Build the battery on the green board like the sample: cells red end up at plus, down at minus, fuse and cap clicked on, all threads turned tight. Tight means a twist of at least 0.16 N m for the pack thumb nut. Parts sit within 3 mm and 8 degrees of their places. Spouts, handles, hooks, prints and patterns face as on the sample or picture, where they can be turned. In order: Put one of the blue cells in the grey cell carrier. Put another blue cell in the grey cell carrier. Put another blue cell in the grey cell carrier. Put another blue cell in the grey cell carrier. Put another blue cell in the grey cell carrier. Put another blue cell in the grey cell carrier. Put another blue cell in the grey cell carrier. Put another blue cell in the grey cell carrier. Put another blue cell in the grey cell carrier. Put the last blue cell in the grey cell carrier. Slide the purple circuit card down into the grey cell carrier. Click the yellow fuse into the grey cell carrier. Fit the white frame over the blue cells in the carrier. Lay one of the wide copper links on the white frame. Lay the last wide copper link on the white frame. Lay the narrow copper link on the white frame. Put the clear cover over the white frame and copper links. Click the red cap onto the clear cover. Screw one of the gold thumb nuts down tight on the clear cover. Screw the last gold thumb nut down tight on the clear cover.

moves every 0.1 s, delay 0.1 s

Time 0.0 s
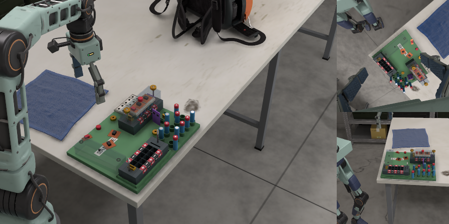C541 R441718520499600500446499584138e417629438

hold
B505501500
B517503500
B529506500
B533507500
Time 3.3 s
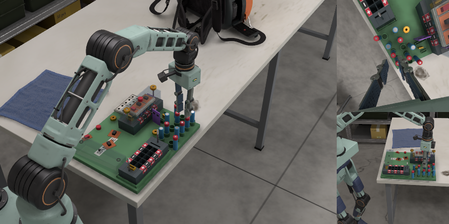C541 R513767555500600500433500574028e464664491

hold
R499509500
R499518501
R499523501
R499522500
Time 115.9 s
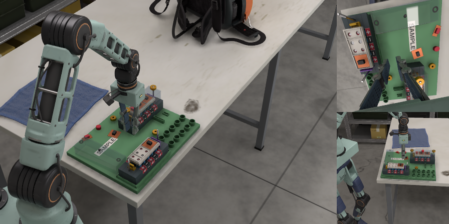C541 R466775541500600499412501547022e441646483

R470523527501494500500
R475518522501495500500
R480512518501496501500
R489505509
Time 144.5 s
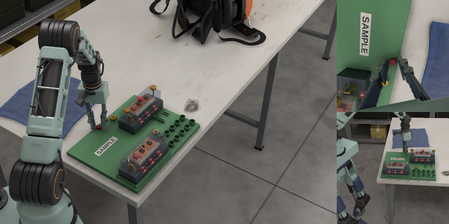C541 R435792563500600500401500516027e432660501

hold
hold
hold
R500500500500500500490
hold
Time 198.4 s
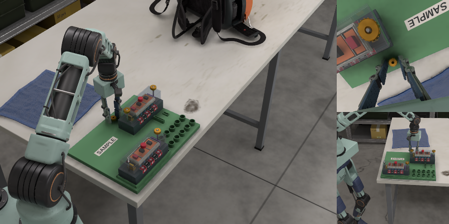C541 R447792575500600500428500430033e444669505

hold
hold
hold
hold
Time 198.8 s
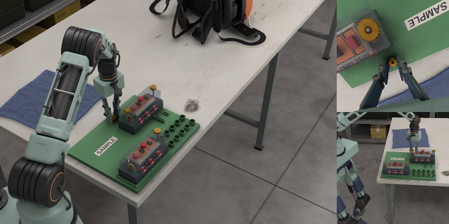C541 R447792575500600500428500430023e444670505

hold
R500500500500500500490
hold
hold
hold
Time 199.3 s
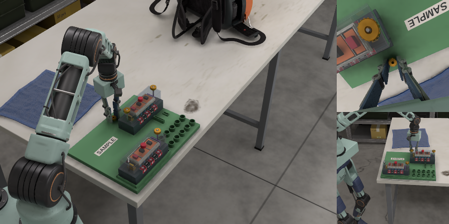C541 R447792575500600500428500430023e444670505

hold
R500487500
R500473499
R501463497500499500500
R502460494500497500500
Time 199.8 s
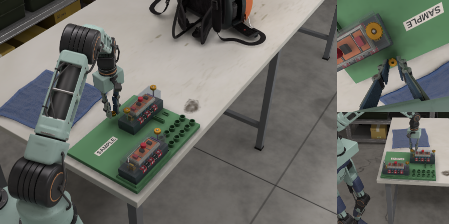C541 R447784575500600500428500430023e444666503

R505460484499492500500
R508462473499487500500
R510471466500484500500
R511480463499482500500
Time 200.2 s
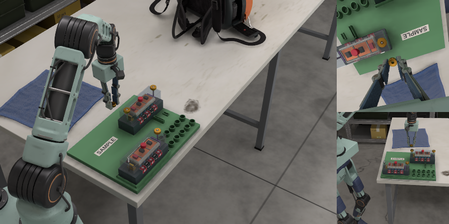C541 R450767566500600501439501420023e444655492

R511490462499481501500
R511495462499481501500
R511497461499481500500
R511499461499481500500
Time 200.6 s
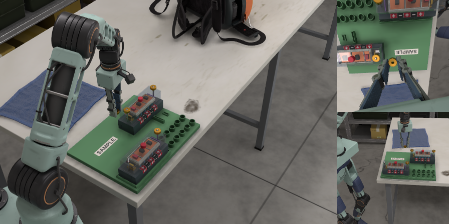C541 R454763549500600501464501407023e447645478

R511500461499481500500
R512500461499481500500
R511500462499481500500
R510501462499481500500
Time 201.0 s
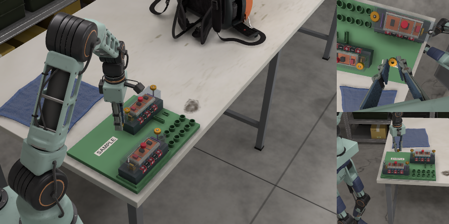C541 R459763532500600501493501400023e448638466

R511501461499481500500
R512501461499481500500
R511501461499481500500
R511502463500482500500
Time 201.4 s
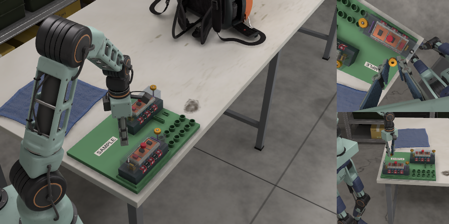C541 R464764515500600500522500402023e446634455

R509502468500484500500
R507501475499485500500
R504501487499480500500
R501501496499475500500
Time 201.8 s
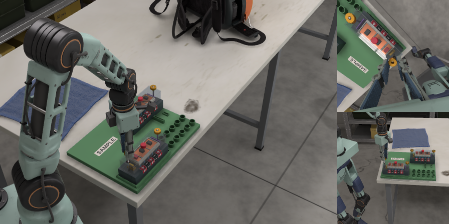C541 R467764502500600500546500411023e442631447

R500500500499483500500
R500499501500494500500
hold
hold
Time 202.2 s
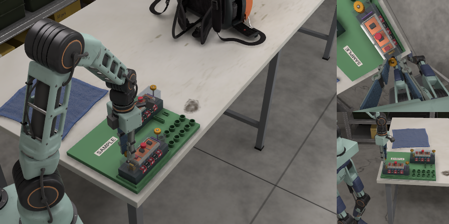C541 R467764502500600500563500422023e443631446

R500504499
R500507499
R500509500
R500510500
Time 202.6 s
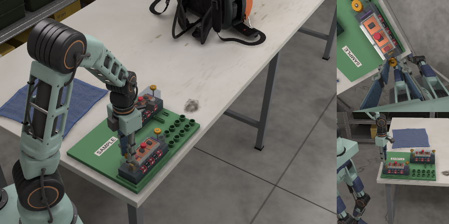C541 R468766502500600500563500422023e444631447

R500510500
R500508500
R500504500
hold
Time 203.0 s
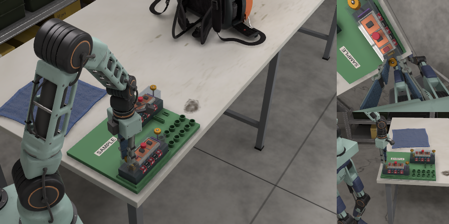C541 R467769502500600500563500422023e447632449

hold
R501503500500523500500
R501503500500546500500
R501503500500555500500
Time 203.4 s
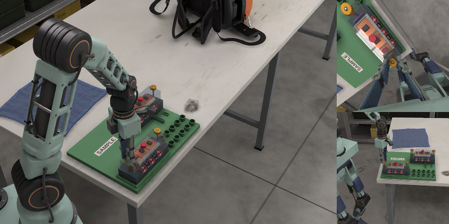C541 R467769502500600500543500410023e447632449

R501503500500555500500
R501503500500555500500
R501503500500556500500
R501503500500556500500
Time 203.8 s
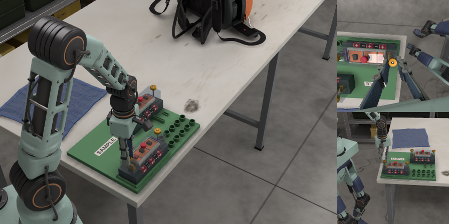C541 R467769502500600500463500407023e444632451

R501502499500556500500
R500502499500556499500
R500502499500556499500
R500502499500555500500
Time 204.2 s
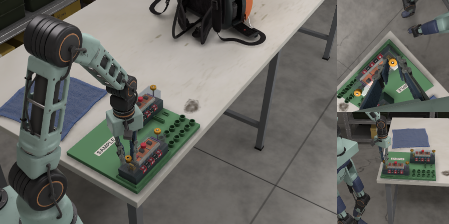C541 R467769502500600500406500465023e441632453

R500502499500555500500
R500502499500556500500
R500502499500556500500
R500502499500555500500
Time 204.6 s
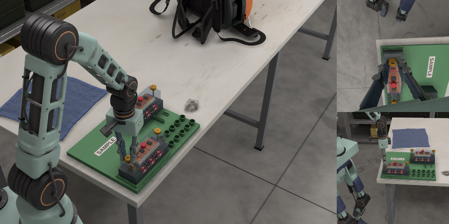C541 R468770502500600500411500546023e439632454

R500502499500555500500
R499502499500556499500
R499501499500556499500
R499501499500555500500
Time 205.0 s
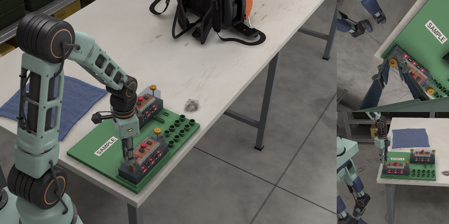C541 R468770502500600500474500597023e437632456

R499501499500555500500
R499501499500555500500
R499501500501556500500
R499501500501556500500
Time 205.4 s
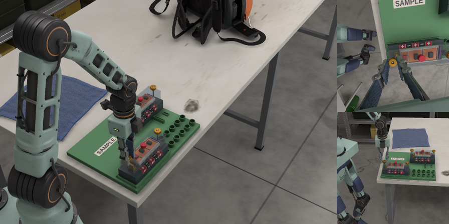C541 R468770502500600500554500584023e434632457

R500501500500555500500
R500501500500555500500e491501506
R500501500501556499500
R500501500500555499500
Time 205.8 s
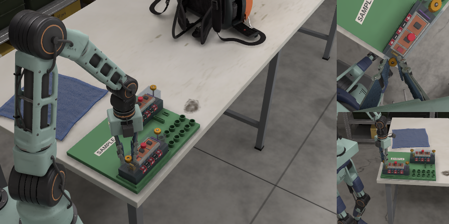C541 R467770502500600500599500516023e432632459

R500501500500551500500
R500500500500531499500
R500500500500511499500
hold
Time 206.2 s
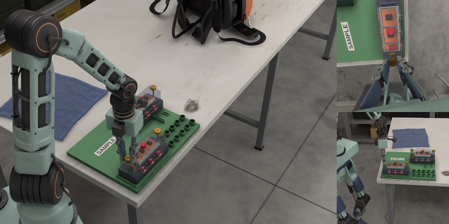C541 R467770502500600500591500458023e429632461

hold
R500501500500500500510
R500501500500500500506
hold
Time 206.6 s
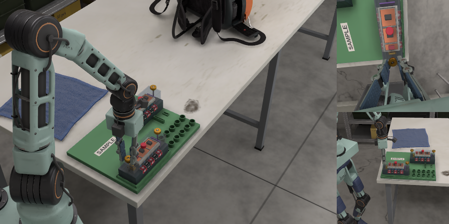C541 R467770502500600500591500458031e429633461

hold
R500500500500487500500
R500500500500465500500
R501499500500451500500
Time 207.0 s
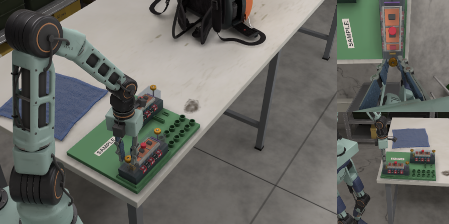C541 R467770502500600500596500471029e429633461

R500500500500446500500
R500500500500445500500
R500500500499445500500
R500500500499445500500
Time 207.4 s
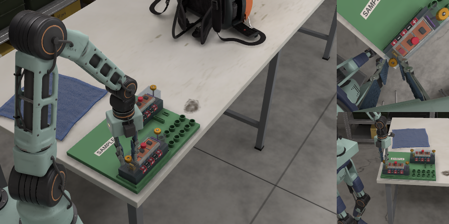C541 R467770502500600500587500550029e432632459

R500500500500445500500
R500500500500446501500
R500500499500445501500
R500500500500445500500
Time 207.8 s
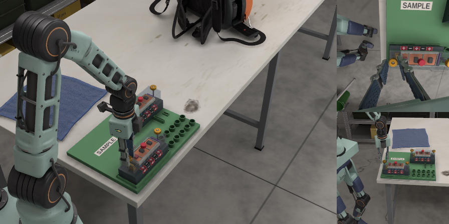C541 R467770502500600500521500598029e434632457

R500500500500445500500
R500500500499445500500
R500500500499445500500
R500500500500445500500
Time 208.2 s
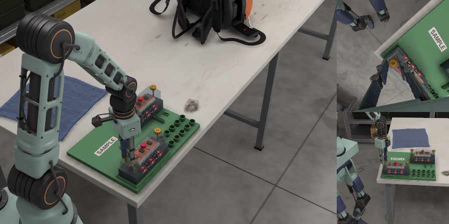C541 R467770502500600500441500581029e437632455

R500500500500445501500
R500500500500445501500
R500500500500446500500
R500500500500446500500
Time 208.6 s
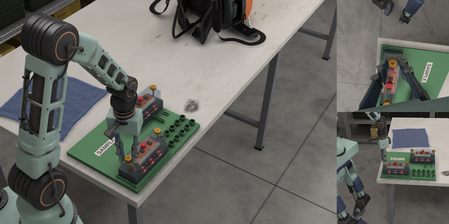C541 R467770502500600500401500512029e439632454

R500500500500445500500
R500501500500445500500
R500501500500445500500
R500500500500445500500
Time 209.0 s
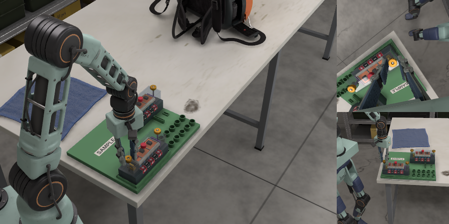C541 R467770502500600500425500434029e441632452

R500500500500446500500
R500500500500446500500
R500500500500445500500
R500500500500445500500
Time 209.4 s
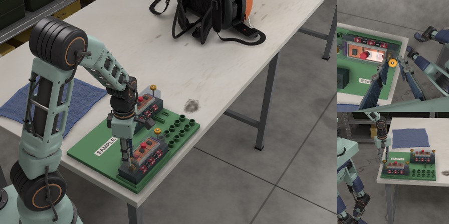C541 R467770502500600500498500400029e444632451

R500500500500446500500
R500500500500458500500
R500500500500480500500
R500500500500495500500
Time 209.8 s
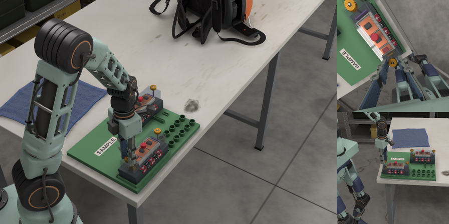C541 R467770502500600500562500421029e447633449

hold
R500500500500500500488
hold
hold
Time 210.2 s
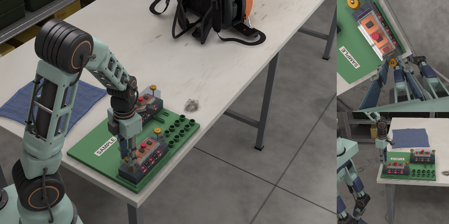C541 R467770502500600500563500423026e447633449

hold
hold
hold
R500500500500513500492
R500500500500535500500
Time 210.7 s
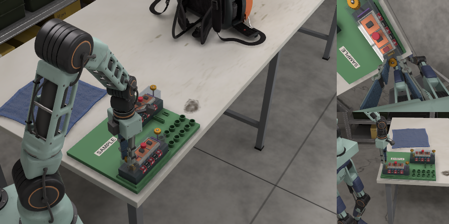C541 R467770502500600500563500422023e447633449

R500500500500549500500
R500500500500554500500
R500500500500555500500
R500500500500554500500
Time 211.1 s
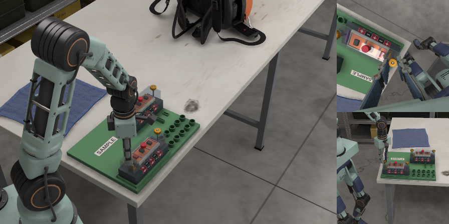C541 R467770502500600500503500400022e445632451

R500500500500555500500
R500500500500556499500
R500500499500555499500
R500500499500555500500
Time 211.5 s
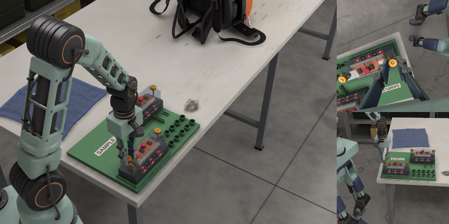C541 R467770502500600500428500431022e442632452

R500500499500555500500
R500500499500554500500
R500500499500554500500
R500500499500555500500
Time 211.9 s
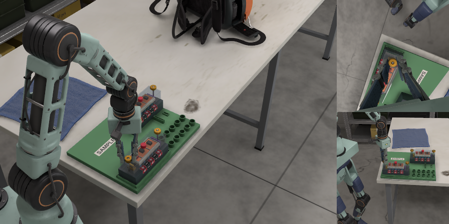C541 R467770502500600500400500506022e440632454

R500500499500555500500
R500500499500555499500
R500500499500556499500
R500500499500555500500
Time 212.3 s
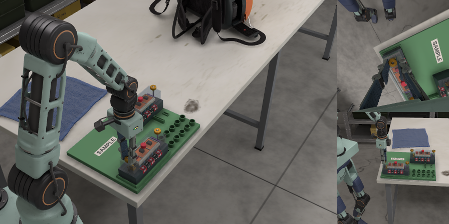C541 R468770502500600500438500578022e438632455

R500500499500555500500
R499500499500555500500e491500506
R500500500500555500500
R499500500500554499500
